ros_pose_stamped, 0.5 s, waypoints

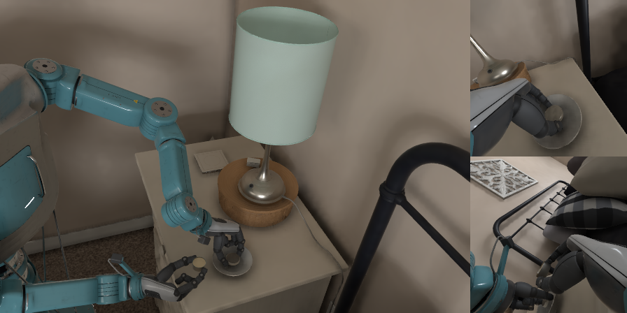R 594 110 865, 47 85 24, 88 -48 0, 17, tips 15 25 124, 15 68 125, 6 46 62. L 645 216 812, 33 -13 -93, -44 -90 -3, 19, tips 17 -22 124, 16 -68 125, 6 -45 63. Camera 871 -460 1702, -27 74 -61, 92 40 8
right_pose: {position: {x: 0.5941, y: 0.1105, z: 0.8649}, orientation: {x: -0.532, y: -0.314, z: -0.676, w: 0.402}}
right_gripper: {position: 0.0169}
right_thumb: {thumb_x: 0.0148, thumb_y: 0.0250, thumb_z: 0.1241}
right_index: {index_x: 0.0149, index_y: 0.0683, index_z: 0.1253}
right_middle: {middle_x: 0.0064, middle_y: 0.0455, middle_z: 0.0621}
left_pose: {position: {x: 0.6449, y: 0.2157, z: 0.8122}, orientation: {x: 0.958, y: -0.225, z: 0.179, w: 0.028}}
left_gripper: {position: 0.0192}
left_thumb: {thumb_x: 0.0168, thumb_y: -0.0224, thumb_z: 0.1244}
left_index: {index_x: 0.0160, index_y: -0.0685, index_z: 0.1251}
left_middle: {middle_x: 0.0064, middle_y: -0.0447, middle_z: 0.0632}

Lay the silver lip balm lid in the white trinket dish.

right_pose: {position: {x: 0.5941, y: 0.1106, z: 0.8648}, orientation: {x: -0.532, y: -0.314, z: -0.676, w: 0.402}}
right_gripper: {position: 0.0019}
right_thumb: {thumb_x: 0.0153, thumb_y: 0.0350, thumb_z: 0.1221}
right_index: {index_x: 0.0166, index_y: 0.0585, index_z: 0.1232}
right_middle: {middle_x: 0.0064, middle_y: 0.0456, middle_z: 0.0620}
left_pose: {position: {x: 0.6454, y: 0.2150, z: 0.8073}, orientation: {x: 0.957, y: -0.225, z: 0.180, w: 0.028}}
left_gripper: {position: 0.0052}
left_thumb: {thumb_x: 0.0168, thumb_y: -0.0214, thumb_z: 0.1244}
left_index: {index_x: 0.0160, index_y: -0.0675, index_z: 0.1251}
left_middle: {middle_x: 0.0064, middle_y: -0.0442, middle_z: 0.0639}
